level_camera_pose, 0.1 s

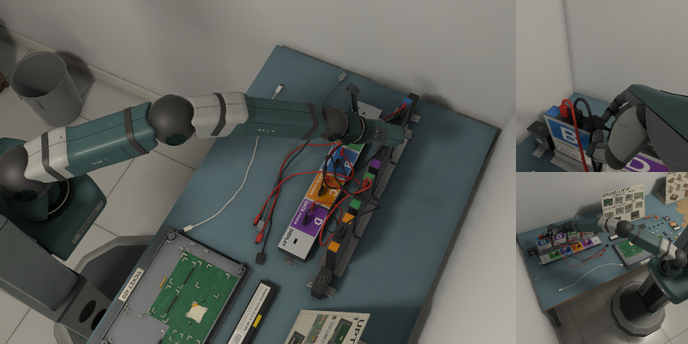R 241 1284 746, 27 80 53, 89 0 -46, 9, tips 18 30 106, 18 64 109, 7 44 67. Base. Camera 1431, -7 89 45, 100 7 0
R560821436527580553589500454009t500500500i500500500m500500500 B500500500

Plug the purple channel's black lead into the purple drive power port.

R560822436529579554589500453006t500502499i501496498
